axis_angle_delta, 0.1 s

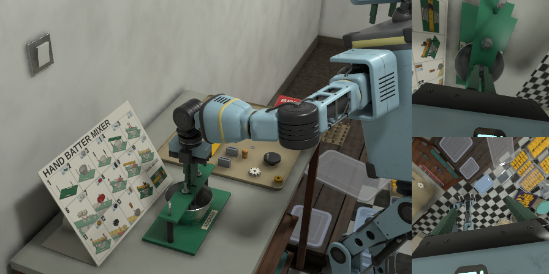R 383 -347 346, 0 0 -100, 0 -100 0, 110. L 263 680 134, 0 1 -100, -88 -47 0, 7. Base. Camera -730 1453 1067, 65 -54 -53, -64 -77 1

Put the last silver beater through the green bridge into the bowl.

right position: 0.0 0.0 0.0
left position: 0.0 0.0 -0.8; gripper: 0.0
base: 0.0 0.0 0.0
